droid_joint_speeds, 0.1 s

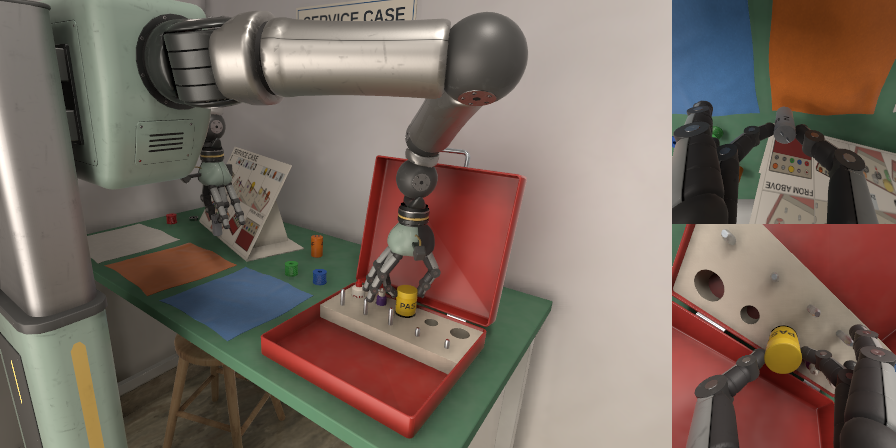R joints 101 73 -125 117 -66 -8 -1, 399 -393 88, 0 0 -100, -68 73 0, 36, tips 0 -29 145, 23 80 145, 0 25 146, -23 80 145. L joints 100 37 -113 138 -73 -8 94, 337 151 148, 0 0 -100, 9 100 0, 20, tips 0 20 145, 23 -85 143, 0 -17 146, -23 -85 143. Torso joints 773. Base. Camera -305 -751 481, 75 58 -31, 62 -78 2

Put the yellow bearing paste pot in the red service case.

[-0.04, -0.01, -0.01, -0.02, 0.04, -0.02, -0.02, 0.83, 0.000, 0.000, 0.000, 0.000, 0.000, 0.000, 0.000, 0.000, 0.000, 0.000, 0.000, 0.000, 0.00, 0.00, 0.00, 0.00, 0.00, 0.00, 0.00, 0.96, 0.000, 0.000, 0.000, 0.000, 0.000, 0.000, 0.000, 0.000, 0.000, 0.000, 0.000, 0.000, 0.000, 0.000, 0.000, 0.00]
